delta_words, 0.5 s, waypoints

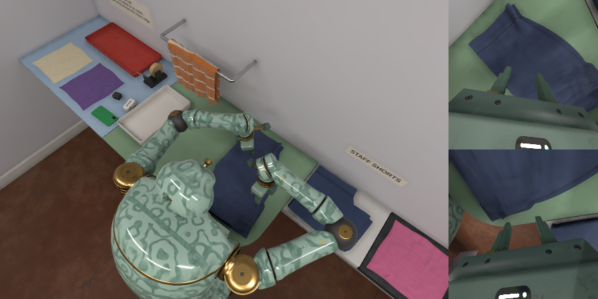R 145 1001 378, 1 99 -11, 66 8 75, 50. L 110 991 596, 24 97 11, -1 11 -99, 50. Base. Camera 1129, 0 86 51, 100 1 0

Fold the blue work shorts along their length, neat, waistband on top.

R right 12 up 6 away 33 tipaway 5 tipleft 1 L left 101 near 19 tipnear 1 cw 33 tipleft 12 B500500500
